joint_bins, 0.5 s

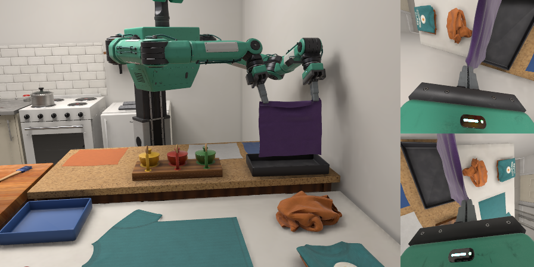R joints 89 8 -90 79 -119 86 16, 705 44 292, 46 -9 -89, 74 -52 43, 2. L joints 71 27 -53 68 65 -82 86, 811 204 293, 35 -24 -90, -74 52 -43, 2. Torso joints 789. Base. Camera 1605 -915 503, -78 57 -25, 59 80 -3

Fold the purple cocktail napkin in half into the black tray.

128 128 128 128 128 128 128 2 128 128 128 128 128 128 128 0 128 128 128 128
